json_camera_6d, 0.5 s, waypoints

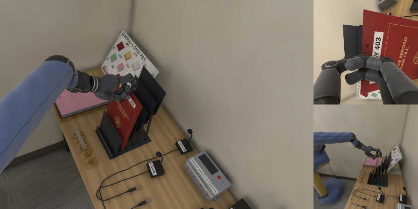R -107 -56 956, 65 9 75, -57 72 41, 0, tips 0 -17 166, 15 -25 119, -15 -25 119. Base. Camera 1014, 18 -66 -73
{"arm": {"position": [-0.107, -0.056, 0.956], "rotation": [0.504, 0.692, -0.517, -0.567, 0.716, 0.406], "gripper": 0.000, "thumb": [0.000, -0.017, 0.166], "index": [0.015, -0.025, 0.119], "middle": [-0.015, -0.025, 0.119]}, "base": [0.000, 0.000, 0.000]}

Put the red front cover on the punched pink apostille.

{"arm": {"position": [-0.115, -0.049, 0.958], "rotation": [0.505, 0.686, -0.523, -0.529, 0.726, 0.440], "gripper": 0.000, "thumb": [0.000, -0.017, 0.166], "index": [0.015, -0.025, 0.119], "middle": [-0.015, -0.026, 0.119]}, "base": [0.000, 0.000, 0.000]}
